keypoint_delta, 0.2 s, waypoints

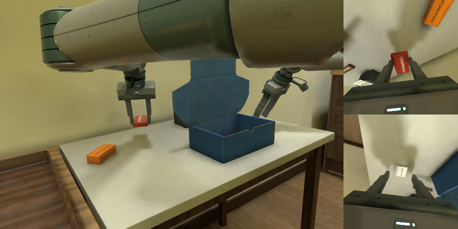R 370 273 1000, -32 88 34, -74 0 -67, 80. L -134 232 888, -4 88 47, -100 -1 -6, 55. Base. Camera 322, -1 24 97, 100 6 0

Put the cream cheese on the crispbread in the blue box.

L523489436502501496492499500 B500500500
